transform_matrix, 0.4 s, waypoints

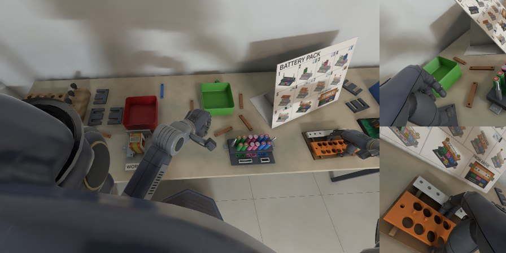R 570 -469 878, 0 0 -100, 89 45 0, 58, tips 15 9 125, 24 81 126, 6 82 125, -10 40 66, -21 39 60. L 387 70 993, 22 -26 -94, -97 1 -23, 11, tips 16 -29 124, 15 -65 125, 6 -43 74, -10 -40 66, -21 -39 59. Base. Head 22 62. Camera 92 22 1557, 43 17 -88, 37 -93 0
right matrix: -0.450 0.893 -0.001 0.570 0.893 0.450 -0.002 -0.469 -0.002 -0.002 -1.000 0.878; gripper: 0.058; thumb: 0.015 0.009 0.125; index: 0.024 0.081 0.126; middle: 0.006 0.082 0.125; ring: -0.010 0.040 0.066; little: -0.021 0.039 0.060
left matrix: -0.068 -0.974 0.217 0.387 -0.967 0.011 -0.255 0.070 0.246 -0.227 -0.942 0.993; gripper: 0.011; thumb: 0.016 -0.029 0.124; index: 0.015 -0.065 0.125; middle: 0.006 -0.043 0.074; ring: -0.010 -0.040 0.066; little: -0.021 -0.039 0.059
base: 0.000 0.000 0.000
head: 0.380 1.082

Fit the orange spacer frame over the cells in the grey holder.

right matrix: -0.457 0.889 -0.003 0.570 0.889 0.457 0.003 -0.469 0.004 -0.002 -1.000 0.878; gripper: 0.040; thumb: 0.016 0.033 0.121; index: 0.023 0.072 0.125; middle: 0.006 0.071 0.123; ring: -0.010 0.040 0.062; little: -0.021 0.040 0.056
left matrix: -0.068 -0.974 0.216 0.388 -0.967 0.011 -0.255 0.069 0.246 -0.226 -0.942 0.993; thumb: 0.015 -0.029 0.124; little: -0.022 -0.039 0.059
base: 0.000 0.001 0.000
head: 0.381 1.082
